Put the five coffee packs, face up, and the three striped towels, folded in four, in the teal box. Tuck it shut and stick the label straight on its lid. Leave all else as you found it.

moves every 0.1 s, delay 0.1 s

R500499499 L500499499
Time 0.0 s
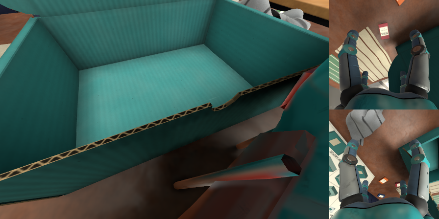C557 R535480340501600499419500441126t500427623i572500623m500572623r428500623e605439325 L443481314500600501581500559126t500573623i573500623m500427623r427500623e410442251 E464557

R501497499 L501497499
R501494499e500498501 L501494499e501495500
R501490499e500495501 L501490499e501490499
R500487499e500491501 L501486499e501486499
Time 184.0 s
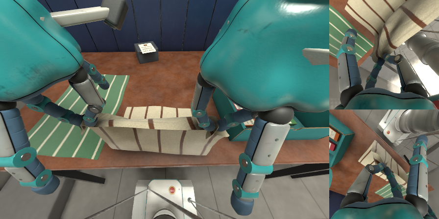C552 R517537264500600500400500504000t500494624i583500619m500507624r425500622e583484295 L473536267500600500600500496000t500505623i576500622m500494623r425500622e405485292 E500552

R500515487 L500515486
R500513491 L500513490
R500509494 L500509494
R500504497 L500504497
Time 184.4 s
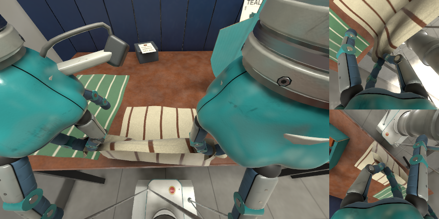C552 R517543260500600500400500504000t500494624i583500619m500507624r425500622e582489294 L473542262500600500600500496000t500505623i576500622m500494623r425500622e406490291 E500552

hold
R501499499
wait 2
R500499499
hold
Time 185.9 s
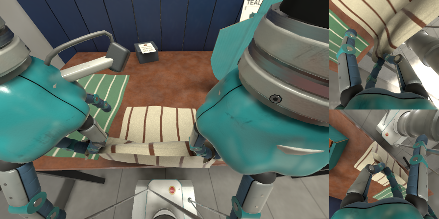C552 R517544260500600500400500504000t500494624i583500619m500507624r425500622e582489293 L473542262500600500600500496000t500505623i576500622m500494623r425500622e406491291 E500552

R500507510 L499508510
R500509512 L499510512
R501512514 L500512514
R501514516 L500514515
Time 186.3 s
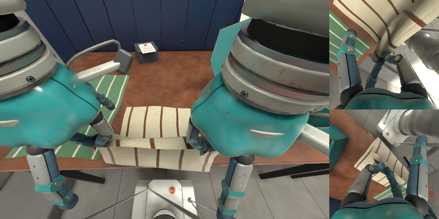C552 R517548265500600500400500504000t500494624i583500619m500507624r425500622e585490293 L473547267500600500600500496000t500505623i576500622m500494623r425500622e403491289 E500552

R501515516 L500515516
R500515515 L500516515
R500515515 L500516515
R501516515 L500516515
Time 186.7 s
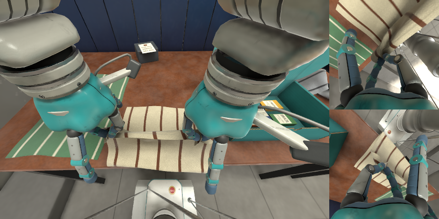C552 R518555272501600500400501504000t500494624i583500619m500507624r425500622e587492291 L473554274499600500600501496000t500505623i576500622m500494623r425500622e402493288 E500552

R501516515 L500516514
R500516515 L500516514
R500516515 L501516515
R501516515 L501516515
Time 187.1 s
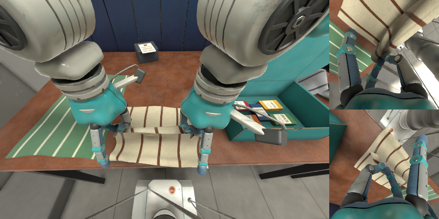C552 R518563279501600500400501504000t500494624i583500619m500507624r425500622e588494290 L473562281499600500600501496000t500505623i576500622m500494623r425500622e402496287 E500552

R501516515500500501500 L500516514
R501516515 L500516514
R501516514 L501516514
R500516514 L501516514
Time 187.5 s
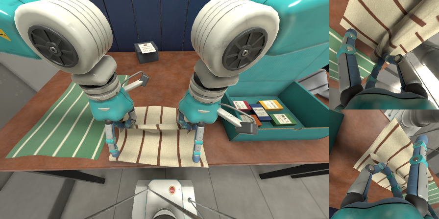C552 R518571286500600500400500504000t500494624i583500619m500507624r425500622e588497289 L473570288499600500600501496000t500505623i576500622m500494623r425500622e403498286 E500552

R501515515 L500516515
R501515516 L500516515
R501514517 L501514516
R501512517 L501512518
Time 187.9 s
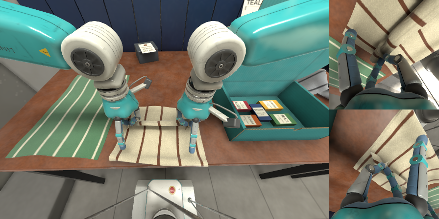C552 R519578293500600499400500504000t500494624i583500619m500507624r425500622e587499288 L473577295499600500600501496000t500505623i576500622m500494623r425500622e406501286 E500552

R501510519 L501510519500500499500
R501508521 L500508520
R500505519e494498502 L500505518
R500503516 L500503516
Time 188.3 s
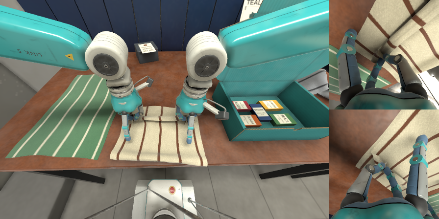C552 R519583302500600499400500504000t500494624i583500619m500507624r425500622e584500289 L474582304500600500600500496000t500505623i576500622m500494623r425500622e409502286 E500552

R500501512501500500500 L500502512
R500500508 L500500508
L500499504
hold
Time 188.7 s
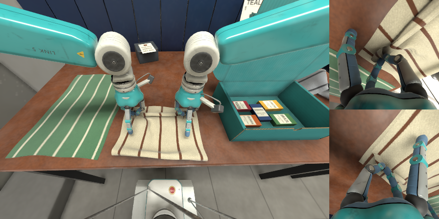C552 R519584307500600500400500504000t500494624i583500619m500507624r425500622e583500289 L474583309500600500600500496000t500505623i576500622m500494623r425500622e410502287 E500552

hold
hold
R501498500t500518489i502500498m500477484r499500500 L500498499t500485490m500522485r499500500
R500497500t500507494i506500496m500488491r493500497 L500497499t500495495i507500497m500511492r493500497
R500497500t500491498i507500495m500506498r486500492 L500497500t500510499i514500492m500493498r486500492
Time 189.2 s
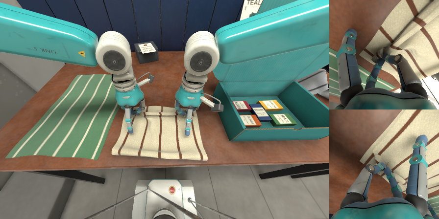C552 R519584307500600500400500504000t500494624i583500619m500507624r423500621e583500289 L474583309500600500600500496000t500506623i577500621m500494623r422500621e410502287 E500552

R500497500t500483499i512500491m500517499r484500490 L500497500t500517500i516500490m500483500r485500491
R500497500t500481500i509500493m500519500r487500490 L500497500t500518501i514500490m500480502r487500491
R500497499t500488501i506500495m500514502r491500493 L500497499t500511501i509500493m500486502r491500493
R500497499t500496500i503500497m500506501 L500497499m500494501
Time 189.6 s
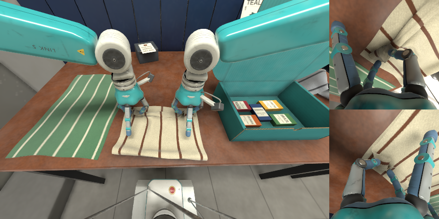C552 R519583307500600500400500504034t500476623i594500611m500523622r407500611e583499289 L474582309500600500600500496033t500524623i594500610m500477623r406500611e410501287 E500552

R500497500i503500497 L500496500
R500497500
R500497500 L500497500
R500497499
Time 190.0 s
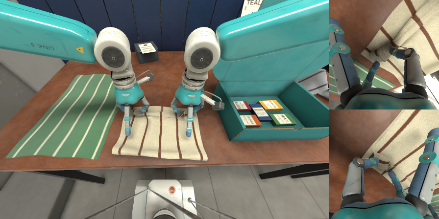C552 R519582307500600500400500504035t500476623i596500608m500524623r404500609e583499289 L474582309500600500600500496036t500525623i596500609m500476623r404500609e410501287 E500552

R500497499 L500497499
hold
hold
hold
R501495500 L498495501
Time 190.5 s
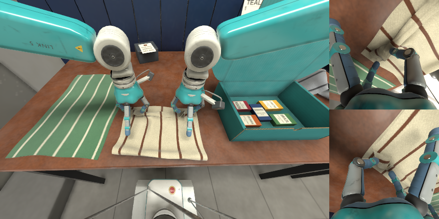C552 R519582307500600500400500504035t500476623i597500608m500524623r404500609e584499289 L474581309500600500600500496036t500525623i596500609m500476623r404500609e410501287 E500552

R502491502 L496492502
R502488503 L494488503
R503485502 L493484503
R503480502 L493480503
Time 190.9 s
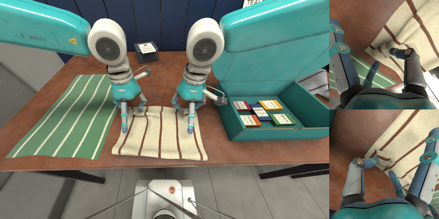C552 R520577309500600500400500504035t500476623i597500608m500524623r404500609e585496290 L472576311500600500600500496036t500525623i596500609m500476623r404500609e407498288 E500552

R502477501 L495478501
R500476499 L497476499
R499476498 L498476499
R499479497 L499478498
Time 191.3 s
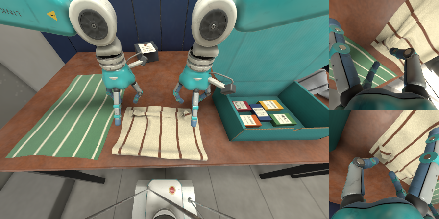C552 R520568309500600500400500504035t500476623i597500608m500524623r404500609e588491292 L470567311500600500600500496036t500525623i596500609m500476623r404500609e404492289 E500552

R499482497 L499482497
R499486496 L500486497
R499490497 L500490497
R499494498
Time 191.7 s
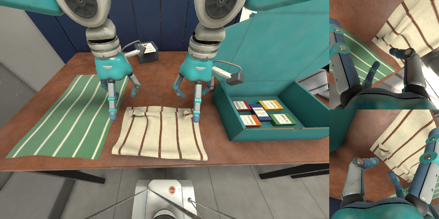C552 R520562308500600500400500504035t500476623i597500608m500524623r404500609e589488292 L470561310500600500600500496036t500525623i596500609m500476623r404500609e402489290 E500552

hold
L500498499
hold
Rt500503500m500496500 L500499499t500496500m500504500
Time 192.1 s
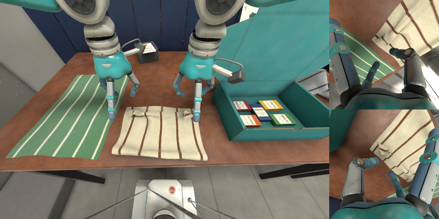C552 R520561308500600500400500504035t500476623i597500608m500524623r404500609e589488292 L470560310500600500600500496036t500525623i596500609m500476623r404500609e402489290 E500552

R498502496t500504500 L502502497t500497499m500504499
R496505493t500502500m500498500 L505505494t500492497i497500503m500512496r502500502
R494508491t500504499i499500501m500493498r501500501 L507508491t500499499i500500499m500502499r500500499
R494511489t500502500m500499500r500500499 L508511488t500494498i498500501m500508497r501500501
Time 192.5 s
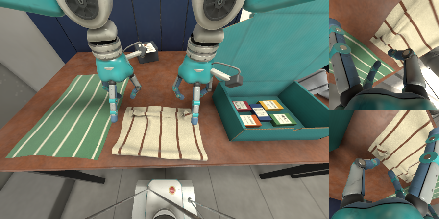C552 R518564306500600500400500504028t500479623i596500608m500520623r404500609e587489292 L471563308500600500600500496022t500519621i595500610m500483621r405500610e404491290 E500552

R493515487t500505498i498500502m500492497r501500501e492508499 L509514487t500501502i501500499m500497502r499500499
R492518486t500499501i501500500m500501501r499500499 L509516487t500499500i502500498m500503499r499500499
R493519488t500499501m500502501 L508519488t500502502i504500496m500496503r498500498
R493520489 L507520489i503500497m500497502
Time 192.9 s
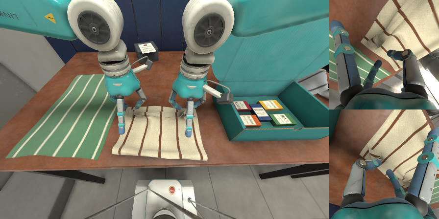C552 R515572300500600500400500504024t500481623i596500608m500518623r404500609e584494291 L475571303500600500600500496021t500518622i593500611m500484622r406500611e407496289 E500552

R494521490 L505521490i502500498r497500497
R495522491 L502522491t500501500
R497520493 L501519493i502500498m500499500
R498516496 L501516495i504500496r497500497
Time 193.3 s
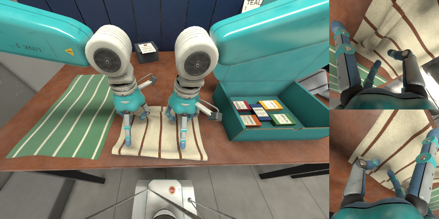C552 R513582297500600500400500504026t500480623i595500610m500519623r404500608e580501289 L477581299500600500600500496025t500520623i592500612m500481623r406500610e410502287 E500552

R499512497 L501512497
R499508498 L500509498
R499504498 L500504498
hold
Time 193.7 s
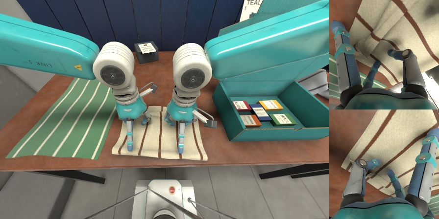C552 R512586296500600500400500504026t500480623i595500610m500519623r404500608e579503288 L477585298500600500600500496026t500520623i592500612m500480623r406500610e411505286 E500552

hold
hold
R501498501 L499499501
R500499504 L499499503
R500499506 L500499505
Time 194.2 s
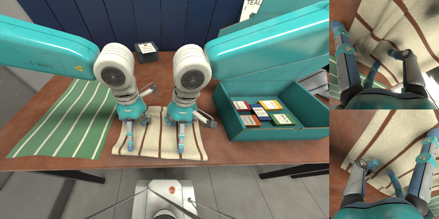C552 R512586297500600500400500504026t500480623i595500610m500519623r404500608e579503288 L477585299500600500600500496026t500520623i592500612m500480623r406500610e411504286 E500552

R499499507 L500499507
R500499509 L500499508
R500499510 L500499509
R499499510 L500499509
